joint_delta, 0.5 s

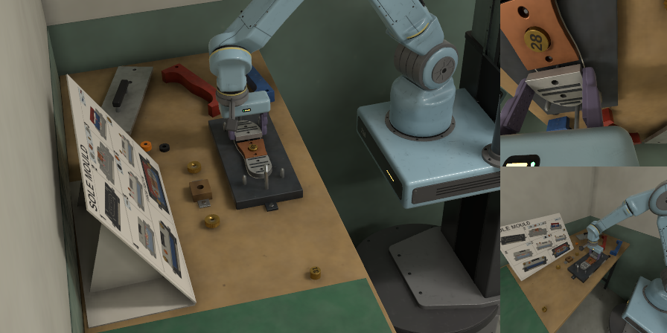R joints -17 28 -11 108 -6 51 80, 532 74 51, 1 0 -100, 100 -2 1, 59. Torso joints 454. Base. Camera 808 1521 1106, -16 -77 -62, -97 24 -4

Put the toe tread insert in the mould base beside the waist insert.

R500504501502503493500490 B500500500
